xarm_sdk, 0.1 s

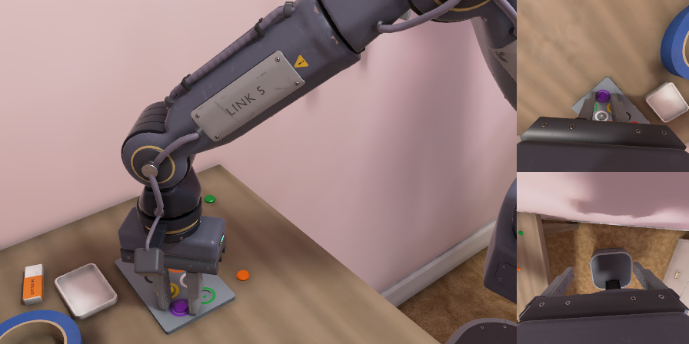R 442 64 989, 0 0 -100, 0 -100 0, 110. L 374 566 782, 0 0 -100, 84 54 0, 27. Camera -20 843 1299, 57 -60 -57, -72 -69 1
right.set_servo_cartesian([441.6, 63.7, 989.2, 179.9, 0.2, 0.0])
right.set_gripper_position(850)
left.set_servo_cartesian([374.3, 565.5, 782.1, -179.9, 0.0, 122.9])
left.set_gripper_position(209)

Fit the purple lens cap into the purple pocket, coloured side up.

right.set_servo_cartesian([441.6, 63.6, 989.2, 180.0, 0.1, 0.0])
left.set_servo_cartesian([374.4, 565.7, 807.9, -180.0, 0.0, 122.9])
